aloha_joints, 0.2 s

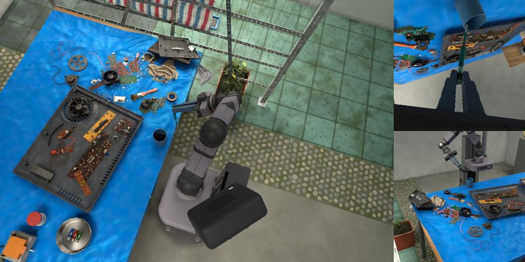R joints 101 20 114 53 88 -109, 225 -305 963, 86 24 -46, -1 90 45, 11. Torso joints 688. Camera 54 206 2151, 4 -35 -94, -95 -30 7
[1.756, 0.342, 1.991, 0.926, 1.538, -1.909, 0.09, 0.688]

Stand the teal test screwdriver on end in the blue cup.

[1.719, 0.353, 2.015, 0.941, 1.600, -2.090, 0.06, 0.688]
